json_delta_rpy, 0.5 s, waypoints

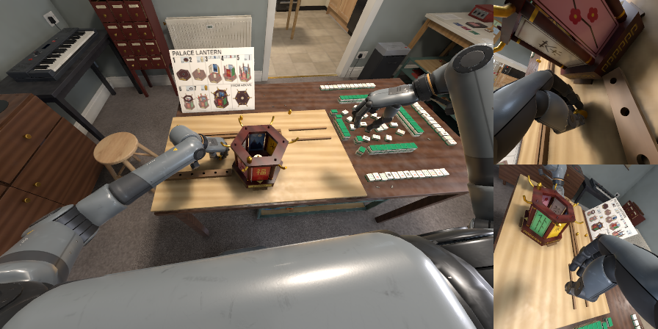R 452 -443 268, 1 0 -100, 57 82 1, 20, tips 17 29 124, 25 65 125, 6 65 125, -13 41 66. L 560 49 39, 21 5 -98, -25 97 -1, 9, tips 16 -34 124, 25 -59 125, 6 -60 124, -13 -41 65. Base. Head -8 58. Camera 118 -10 647, 53 -8 -84, -14 -99 0

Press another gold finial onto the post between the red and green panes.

{"right": {"position": {"x": 0.5, "y": 0.0, "z": -0.2}, "thumb": {"thumb_x": 0.1, "thumb_y": 0.0, "thumb_z": 0.0}, "index": {"index_x": -0.1, "index_y": 0.0, "index_z": 0.0}, "middle": {"middle_x": 0.0, "middle_y": -0.7, "middle_z": 0.0}, "ring": {"ring_x": -0.2, "ring_y": 0.4, "ring_z": -0.3}}, "left": {"position": {"x": -0.3, "y": -0.4, "z": 25.7}, "rotation": {"roll": 0.0, "pitch": 0.1, "yaw": 0.0}, "grip": 0.00, "thumb": {"thumb_x": 2.0, "thumb_y": -15.0, "thumb_z": -5.0}, "index": {"index_x": -0.9, "index_y": 8.4, "index_z": -2.6}, "middle": {"middle_x": 0.0, "middle_y": 6.8, "middle_z": -2.9}, "ring": {"ring_x": 0.0, "ring_y": 0.0, "ring_z": -4.5}}}
